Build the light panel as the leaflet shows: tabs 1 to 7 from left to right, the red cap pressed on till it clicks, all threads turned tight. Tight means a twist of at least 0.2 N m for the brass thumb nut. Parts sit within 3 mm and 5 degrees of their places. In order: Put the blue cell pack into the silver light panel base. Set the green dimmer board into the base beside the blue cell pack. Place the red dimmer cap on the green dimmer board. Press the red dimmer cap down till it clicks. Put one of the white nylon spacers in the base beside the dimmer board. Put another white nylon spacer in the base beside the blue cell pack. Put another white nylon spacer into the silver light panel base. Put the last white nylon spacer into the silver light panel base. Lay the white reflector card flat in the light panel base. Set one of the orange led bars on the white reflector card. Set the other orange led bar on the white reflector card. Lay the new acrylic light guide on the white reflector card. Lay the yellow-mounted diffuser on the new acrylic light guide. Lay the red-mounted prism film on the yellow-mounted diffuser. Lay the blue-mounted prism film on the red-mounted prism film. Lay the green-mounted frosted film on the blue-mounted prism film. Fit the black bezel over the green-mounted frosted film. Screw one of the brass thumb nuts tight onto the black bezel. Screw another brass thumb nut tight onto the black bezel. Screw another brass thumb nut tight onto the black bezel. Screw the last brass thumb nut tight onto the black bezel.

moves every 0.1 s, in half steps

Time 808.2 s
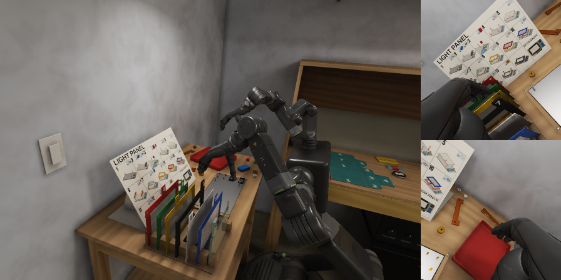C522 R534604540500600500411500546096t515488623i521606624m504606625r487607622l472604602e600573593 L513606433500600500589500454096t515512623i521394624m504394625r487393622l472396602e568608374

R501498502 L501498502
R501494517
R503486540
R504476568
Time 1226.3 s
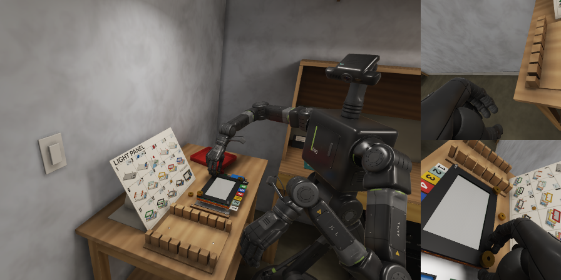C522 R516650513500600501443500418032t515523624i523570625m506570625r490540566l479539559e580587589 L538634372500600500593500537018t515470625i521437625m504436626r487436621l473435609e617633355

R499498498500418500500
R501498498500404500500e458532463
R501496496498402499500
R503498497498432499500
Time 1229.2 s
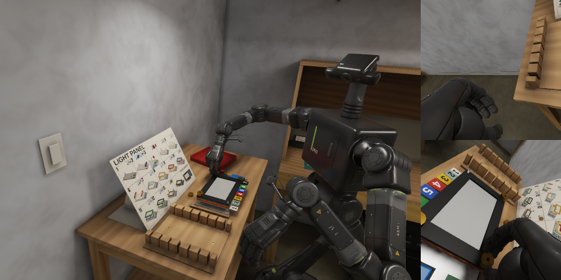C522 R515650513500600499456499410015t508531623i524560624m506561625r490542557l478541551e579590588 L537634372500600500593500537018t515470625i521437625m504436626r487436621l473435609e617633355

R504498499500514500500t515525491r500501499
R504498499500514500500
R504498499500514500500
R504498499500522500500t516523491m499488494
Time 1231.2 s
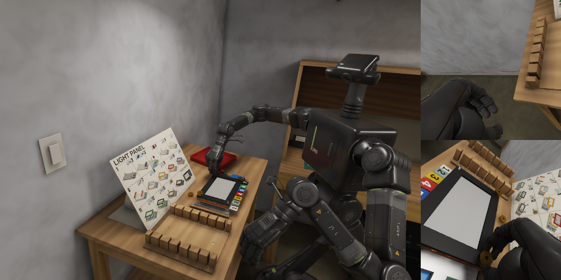C522 R515650513499600499450499413014t512532623i524563625m506558624r490543556l478542551e580590589 L537634372500600500593500537018t515470625i521437625m504436626r487436621l473435609e617633355

R505496495500474500500t500499500i500501500m500501500
R505498495500480500500m500501500
R505498495500488500500t500499500i500502500m500502500
R507492498t500498500i500502500m500503500
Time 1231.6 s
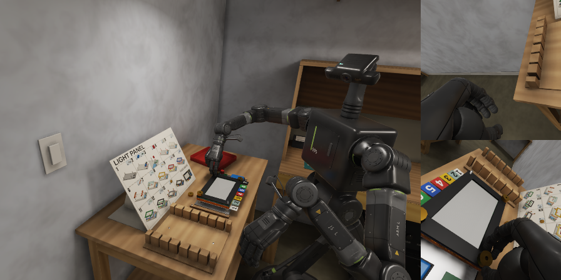C522 R515650513499600499462499408018t511530624i524565625m506559625r490543556l478542551e579591588 L537634372500600500593500537018t515470625i521437625m504436626r487436621l473435609e617633355

R505470495t500496500i500504500m500506500
R498448491500500500500t502497500i500503500m500506500r500499502l500499501
R475450470502512501500t503493500i500508500m500511500
R454470448502524499500i499506500m500509500r500498506l501498505
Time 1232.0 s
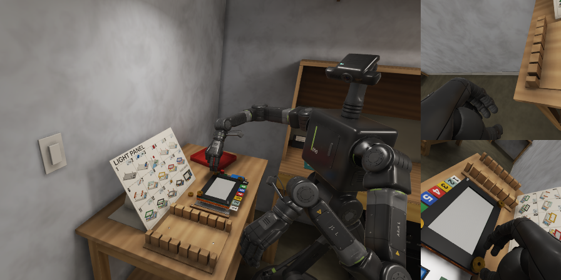C522 R514643511499600499461499408029t513525624i525570625m506568625r490542558l478541552e577589587 L538634372500600500593500537018t515470625i521437625m504436626r487436621l473435609e617633355

R437496428501534498500i499503500m500505500r500499504l501499503
R429514420500538500500
R427526418500540500500t501499501r500500502l501499503e432512429
R429528420500540500500
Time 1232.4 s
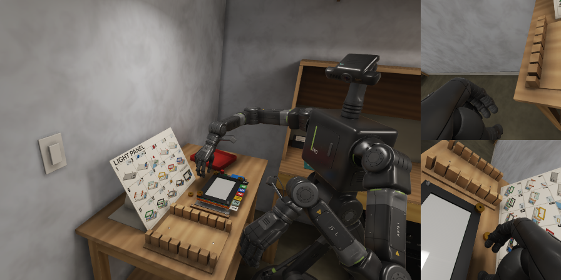C522 R501645496500600500440500420038t514521624i524573625m506573625r490541562l479539556e564592575 L537634372500600500593500537018t515470625i521437625m504436626r487436621l473435609e617633355

R430528422501538502500r500500502
R437532428501534502500i500501500r500500502l500500502
R455540446501526502500
R474546468500516500500r500500502
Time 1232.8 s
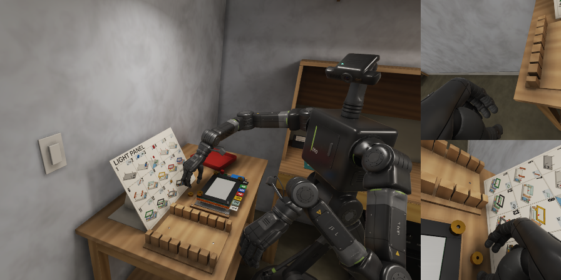C522 R488651482500600500423500436038t515520625i524573625m506573625r490541565l479539559e554595560 L537634372500600500593500537018t515470625i521437625m504436626r487436621l473435609e617633355

R491534489500508500500r500499501
R498514499r500499501
hold
hold
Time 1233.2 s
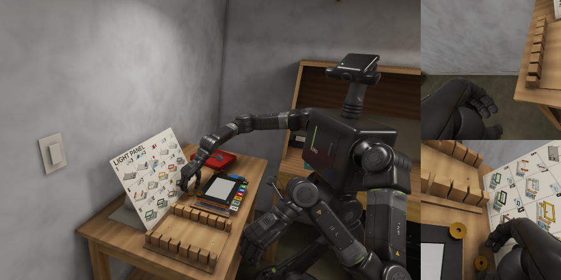C522 R487656481500600500421501438038t515520625i524574625m506573625r490540566l479539559e553598558 L537634372500600500593500537018t515470625i521437625m504436626r487436621l473435609e617633355

hold
hold
R499514502
R497530503499500502500
R499536504
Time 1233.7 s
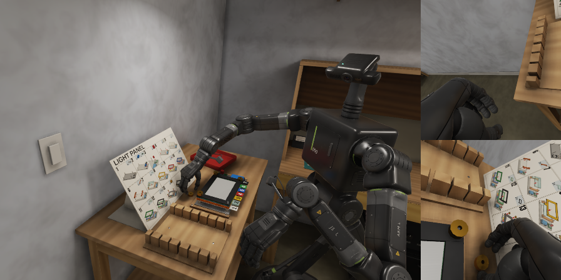C522 R486659481500600500421500438038t515520625i524574625m506573625r490540566l479539559e554599557 L537634372500600500593500537018t515470625i521437625m504436626r487436621l473435609e617633355

R499528502
R501516502
hold
hold
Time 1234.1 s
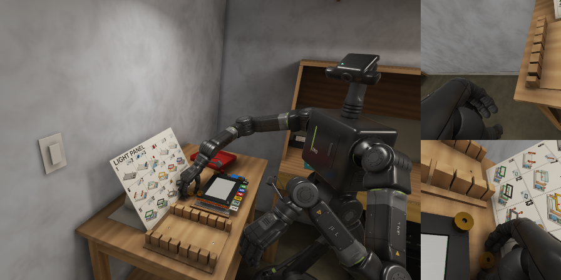C522 R486663481500600500421500438038t515520625i524574625m506573625r490540566l479539559e554601557 L537634372500600500593500537018t515470625i521437625m504436626r487436621l473435609e617633355

Rt500503500i500498500m501498500
Rt500509500i500492500m501492500
Rt500512500i500489500m500489500
Rt500511500i500488500m500489500
Rt501505499i500498500m500498500
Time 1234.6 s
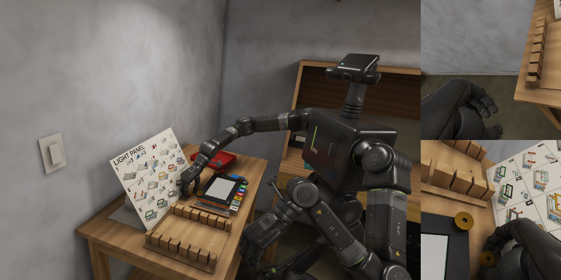C522 R486663481500600500421500438021t515529625i524565625m506565625r490540566l479539559e554601557 L537634372500600500593500537018t515470625i521437625m504436626r487436621l473435609e617633355

R502498501t501511496i499497498m500497498r500500498l500501498
Rt502519493i499494497m499494496r500500497
Ri499492497m499492496l501500497
Rt501517494i499490497m499490496r500500497l501500498
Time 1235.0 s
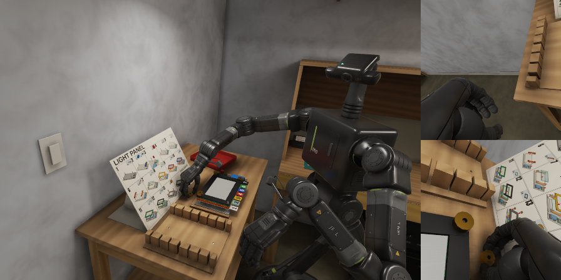C522 R486663481500600500421500438017t515532624i524565625m506564625r490540563l479539557e554601557 L537634372500600500593500537018t515470625i521437625m504436626r487436621l473435609e617633355

Ri498490497r500500497l501501498
Rm500491497r500500497l500500498
Rr500500497l500500498
hold
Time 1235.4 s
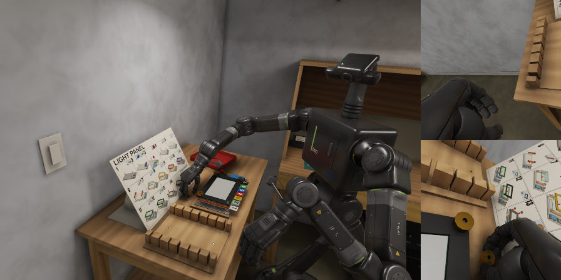C522 R486663481500600500421500438017t515532624i524565625m505563625r490540560l479540554e554601557 L537634372500600500593500537018t515470625i521437625m504436626r487436621l473435609e617633355

Rr500501497l500501498
R502482501
R502454501
R509422496500492500500r499501499l500501499e494460513
